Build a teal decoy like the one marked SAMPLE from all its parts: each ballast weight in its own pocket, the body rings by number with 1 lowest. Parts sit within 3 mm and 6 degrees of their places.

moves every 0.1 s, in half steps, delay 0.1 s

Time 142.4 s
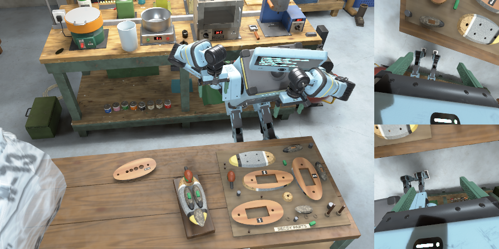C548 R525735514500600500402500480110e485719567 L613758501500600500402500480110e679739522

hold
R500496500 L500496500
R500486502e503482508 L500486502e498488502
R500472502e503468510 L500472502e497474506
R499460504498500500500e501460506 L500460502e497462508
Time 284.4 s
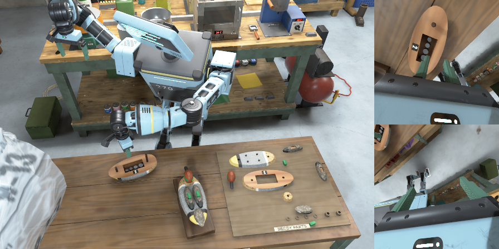C548 R369697536501600500404501527110e360680603 L426776460500600500446500584035e502728476

L561486496500464500500
L571498496500464498500
L579502495502464498503
L583504496502462500500e584498477
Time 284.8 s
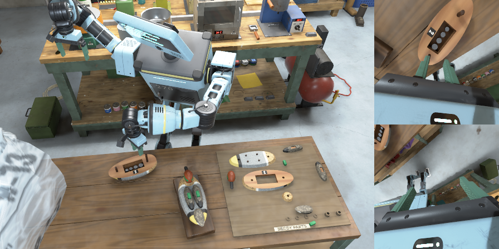C548 R369697536501600500404501527110e360680603 L441774459500600500426500567038e518728470

L586504494500462500500
L586504494500464500500
L585508496502464498500
L583504496502464498500
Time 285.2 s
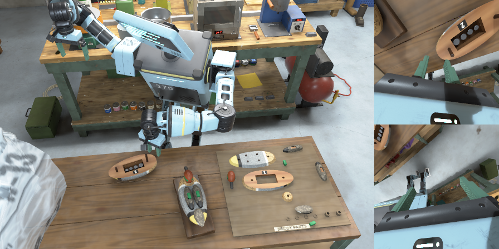C548 R369697536500600500404500527110e360679603 L458775458499600500411499546038e533729467

L584504494500464500500
L586504492500464500500e584496508
L586504492500462498500
L584504490500462498500
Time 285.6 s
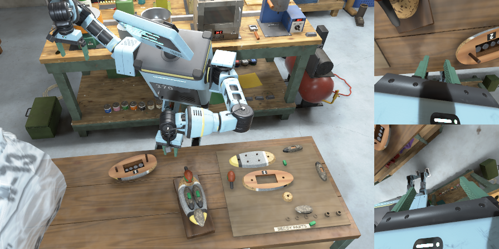C548 R369697536500600500404500527110e360679603 L479776456499600500401499516038e556729468

L584508490502464500503
L583504487500464500500
L585504488500462498500
L585504488500464498500
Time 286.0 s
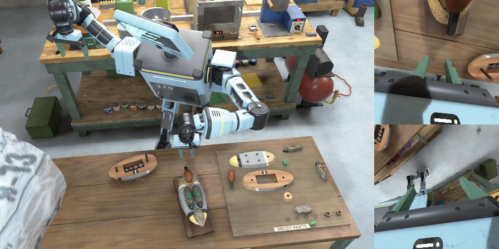C548 R369697536501600500404500527110e360679603 L498777454499600500401499487041e572731473

L583504485500464500500
L583504481500462500500e566500535
L583504481500464500500e560498537
L583504481500464500500e555502538
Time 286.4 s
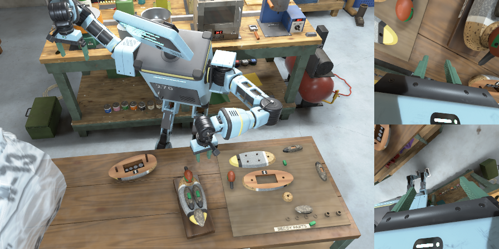C548 R369697536501600500404501528110e360680603 L516779450499600500408499460041e587732481

L582504479500464500500e553504540
L582506479500464498500e545506537
L582506477500462498500e541506536
L584504475500462500500e539502538
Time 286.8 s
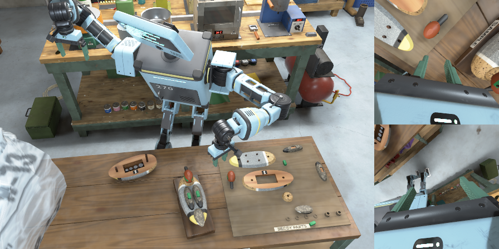C548 R369697536501600500404501528110e360680603 L532780446499600500421499439041e595732488

L582504475500464500500
L582504475500464500500
L583506473500462498500
L581504473500462498500
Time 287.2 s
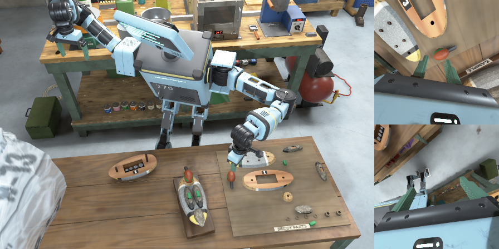C548 R369697536500600500404500527110e360679603 L550780440499600500441499419041e603733495

L581506473500464500500
L581506473498464500500
L581506473498464500500
L576508474500462498500
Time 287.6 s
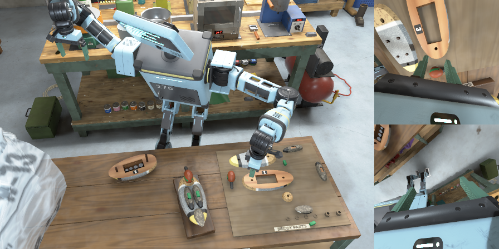C548 R369697536500600500404500527110e360679603 L568782434499600500466499406041e607734500

L568512477500462498500
L559518480498464500500
L551530483498468500500
L544548486500474498500e502502502
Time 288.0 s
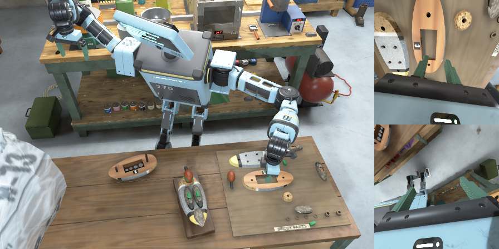C548 R369697536500600500404500527110e360679603 L584786428499600499497499400041e609736502

L532552490500482498500
L513542494498488500500
L504530499500492500500
L502516500
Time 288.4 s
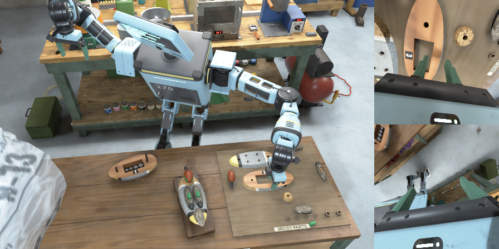C548 R369697536500600500404500527110e360680603 L588796427499600499507500400041e608737502

hold
L498502500
hold
hold
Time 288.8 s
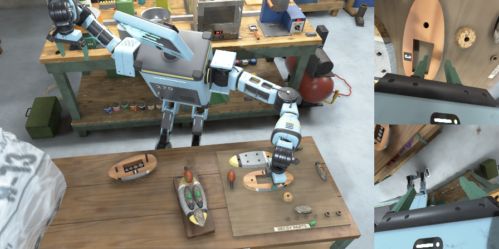C548 R369697536500600500404500527110e360680603 L588797427499600500508500400041e608737502

hold
L500510500498500500500
L500522500
L500526500
L500522498
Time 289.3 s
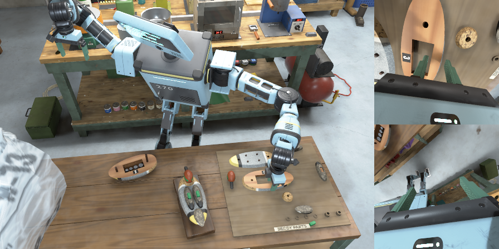C548 R369697536500600500404500527110e360680603 L588799427499600499508499400041e608738502

L500514500
L500506500
hold
hold
